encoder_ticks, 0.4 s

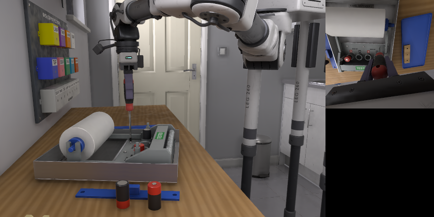R joints -35 104 81 123 73 90 -71, 586 -186 173, -1 0 -100, -29 -96 0, 31. Torso joints 675. Base. Camera 861 565 278, -45 -87 -19, -89 46 -1
1646,3233,2972,3442,2876,3068,1235,31,675,0,0,2048

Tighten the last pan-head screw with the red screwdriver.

1656,3167,2938,3443,2914,3132,1845,21,674,0,0,2048
